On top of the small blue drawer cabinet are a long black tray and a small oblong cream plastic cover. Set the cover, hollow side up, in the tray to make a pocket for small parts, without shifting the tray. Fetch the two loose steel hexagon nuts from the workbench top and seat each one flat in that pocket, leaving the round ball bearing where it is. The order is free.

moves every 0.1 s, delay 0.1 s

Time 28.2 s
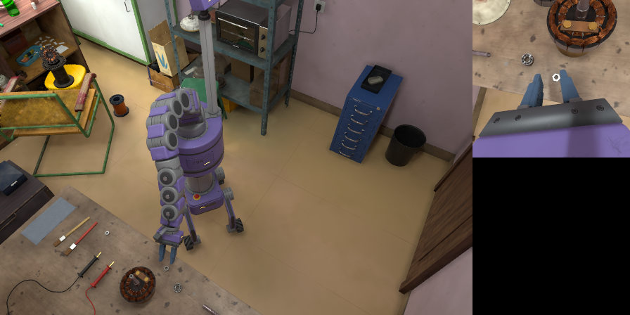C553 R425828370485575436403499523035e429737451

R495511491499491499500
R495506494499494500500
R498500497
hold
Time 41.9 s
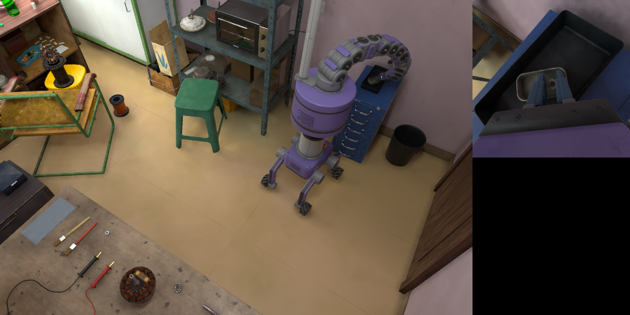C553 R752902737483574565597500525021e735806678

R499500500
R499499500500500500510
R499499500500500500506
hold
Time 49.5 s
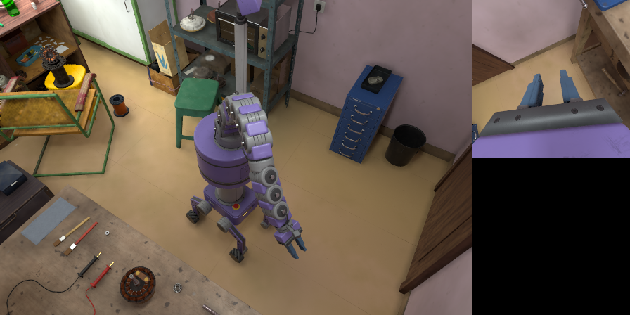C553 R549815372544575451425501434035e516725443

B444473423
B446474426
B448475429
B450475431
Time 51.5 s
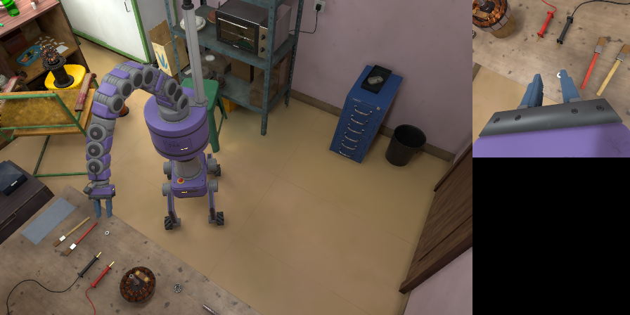C553 R356815414500575434400501500035e374725494

hold
R500503499500497500500
R499507497500494500500
R497513493499490500500
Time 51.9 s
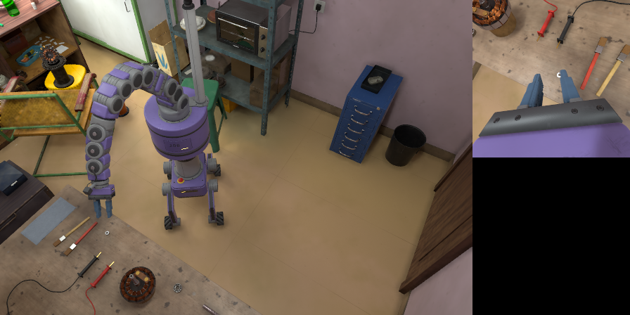C553 R356815414501575434400500499035e372725493

R497518491499487500500
R497523491499485499500
R496522489499484500500
R497521491499484500500
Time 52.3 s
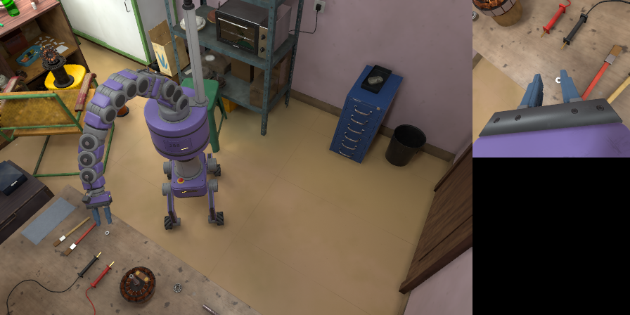C553 R355824409515575436403500478035e364734489

R497517491498486500500
R499514495499490499500
R499508497499494500500
R501504500499496500500
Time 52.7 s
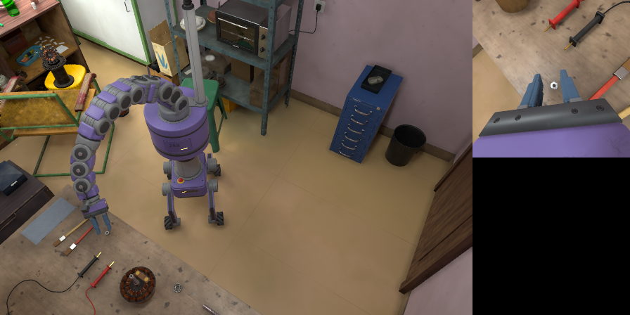C553 R353832405526575440408500460035e357745483

hold
hold
hold
hold
hold
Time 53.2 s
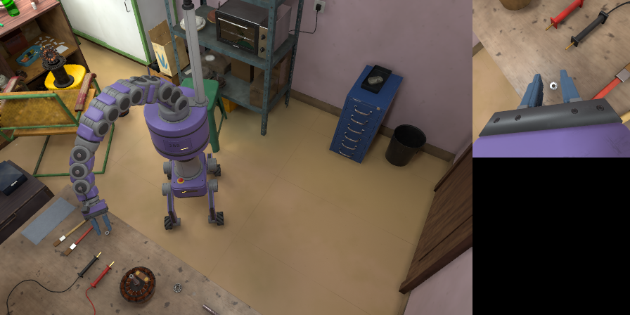C553 R353833405528575440409500458035e355746483

R500498501
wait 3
R501500503500495500500
R502502504500489500500
R501504503499485500500
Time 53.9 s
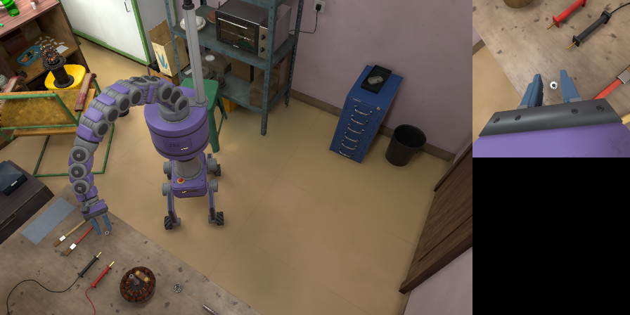C553 R353834406531575442412500453035e354747483

R502504502499483499500
R501506502500483499500
R501507502499484499500
R502506502499488499500
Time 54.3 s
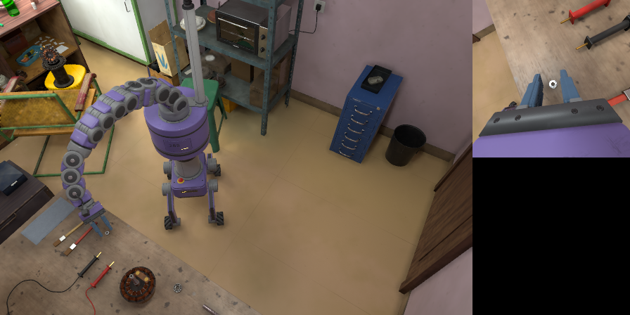C553 R354836406544575451426500433035e347754481

R501506503499493500500
R501503501499497500500
R501502501
R501502501
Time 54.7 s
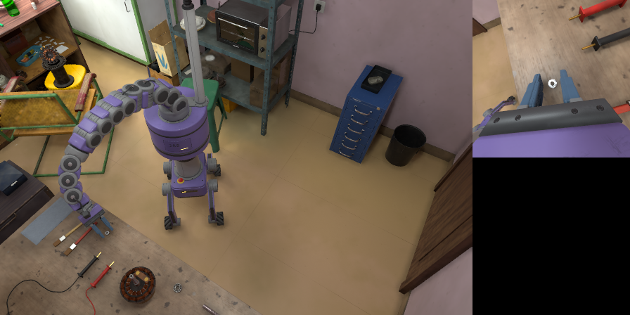C553 R354839406549575455432500426035e344760480

hold
hold
R500499501500500500496
hold
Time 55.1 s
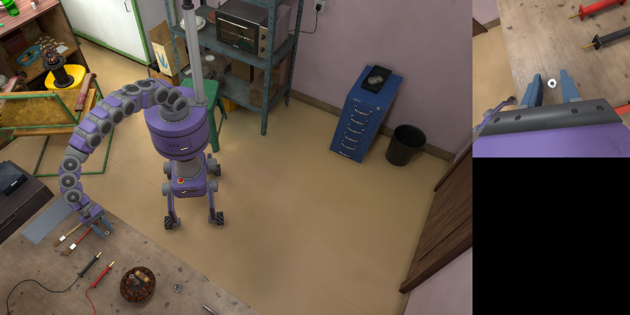C553 R354840406549575455432500426034e343761480

R501499501500500500496
hold
R501498501500500500496
hold
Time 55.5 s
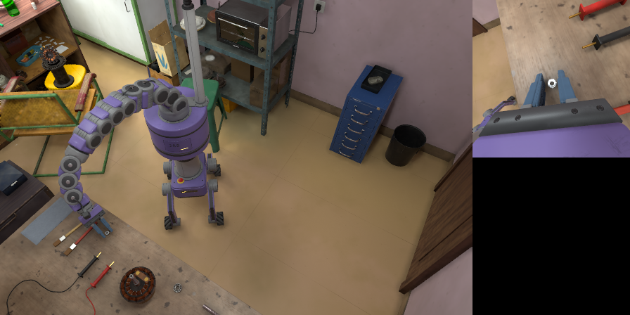C553 R354840406549575455432500426023e343761480

R501499501500500500496
hold
R501498501500500500496
hold
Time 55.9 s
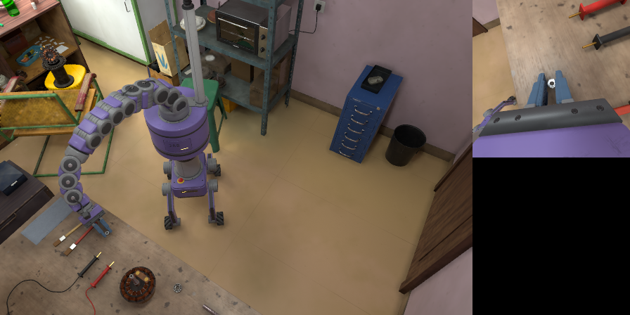C553 R354840406549575455432501426019e343762480

R501498501499500501496
hold
R501498502500500500500
hold
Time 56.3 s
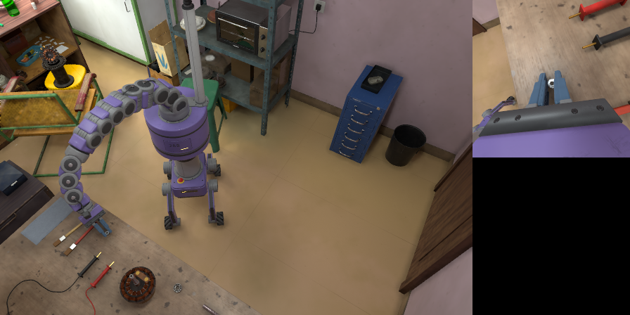C553 R354840406549575455432500426016e344761480

hold
hold
R500489500
R499479498
R498468497
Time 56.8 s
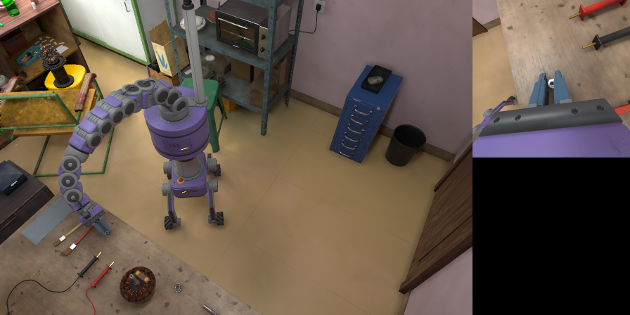C553 R354839406549575455432500426016e343760480

R498460496
R498453497500503500500
R497451497499506500500
R498452498500507500500
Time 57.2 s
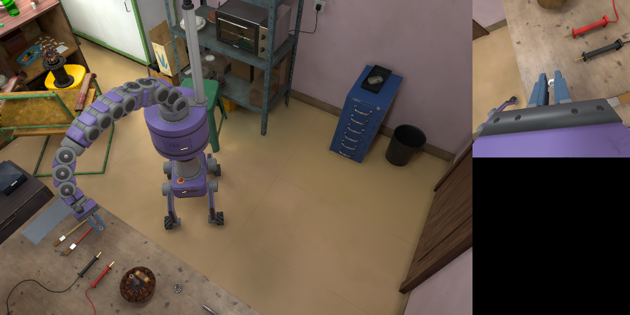C553 R353823404548575454431500428016e345750482

R499456499500508500500
R500467500500506500500
R500479500500504500500
R500489500
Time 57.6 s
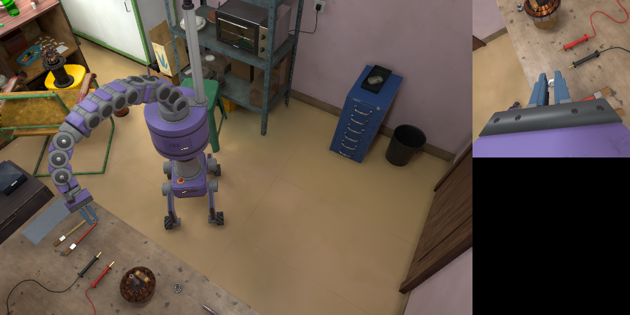C553 R352805404543575449423500436016e349737485

hold
hold
hold
hold
